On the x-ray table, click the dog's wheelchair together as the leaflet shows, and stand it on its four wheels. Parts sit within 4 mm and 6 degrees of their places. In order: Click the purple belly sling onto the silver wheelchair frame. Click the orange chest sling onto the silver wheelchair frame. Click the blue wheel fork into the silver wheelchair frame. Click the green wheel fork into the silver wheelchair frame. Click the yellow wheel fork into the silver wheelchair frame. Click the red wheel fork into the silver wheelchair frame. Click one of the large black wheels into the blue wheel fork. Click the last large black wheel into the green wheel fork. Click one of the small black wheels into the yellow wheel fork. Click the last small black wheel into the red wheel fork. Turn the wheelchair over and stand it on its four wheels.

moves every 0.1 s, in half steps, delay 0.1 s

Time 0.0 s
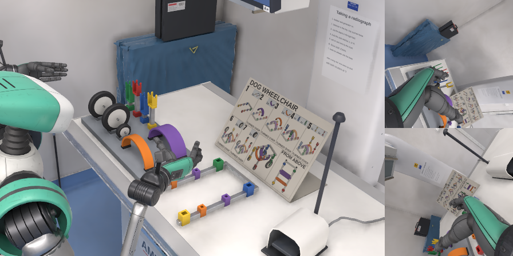C532 R499693533487490599596522515096t515488623i521606624m504606625r487607622l472604602e453765447 L392689641599494487486470406096t515512623i521394624m504394625r487393622l472396602e341765593

hold
R497490499e508478468 L497492499
R497474499e514440423 L496476497e499480498
R496460497501500497500e514408405 L496462497e497464495
R496460497e505402415 L499460498e498460492
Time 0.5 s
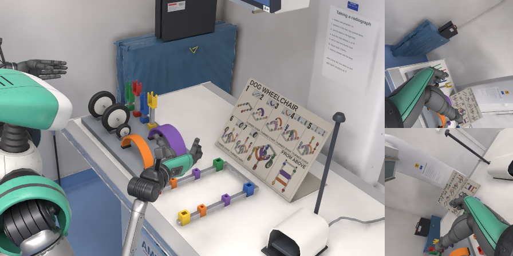C532 R499689533487490599597521515096t515488623i521606624m504606625r487607622l472604602e456760440 L392686641599494487485470406096t515512623i521394624m504394625r487393622l472396602e341763593

R500474500e501416433 L501470502500500500500e498468492
R505492502499500503500e503444452 L504488503e500484496
R505504502e504474475 Le502498499
hold
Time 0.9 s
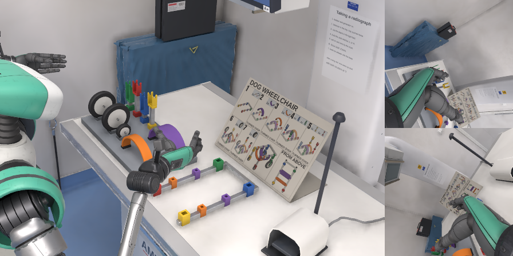C532 R499685533487490599597521515096t515488623i521606624m504606625r487607622l472604602e456743425 L392681641599494486485470406096t515512623i521394624m504394625r487393622l472396602e341756592

hold
hold
hold
Lr500501500
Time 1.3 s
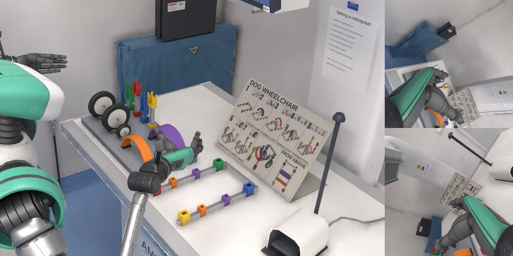C532 R499685533487490599596522515096t515488623i521606624m504606625r487607622l472604602e457742424 L392681641599494487485470406096t515512623i521394624m504394625r487393622l472396602e341756592

Li501500500m501500500r500518501l500505503
Li502500500r501547490l503533506
Li502500500m502500500r502562461l507560489
Lr502542450l507556459
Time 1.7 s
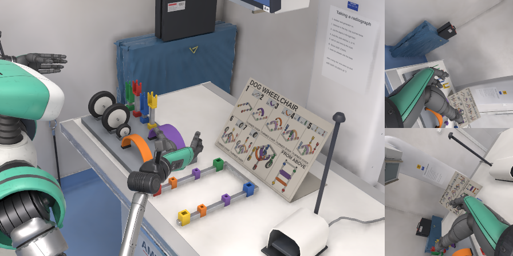C532 R499685533487490599596522515096t515488623i521606624m504606625r487607622l472604602e457742424 L392681641599494487485470406096t515512623i523395624m505394625r488444608l476434607e341756592

Lr501515459l502527455
Lr501502482l501504474
Lr500500495l500499491
Lr500500498l500499496 B500500499
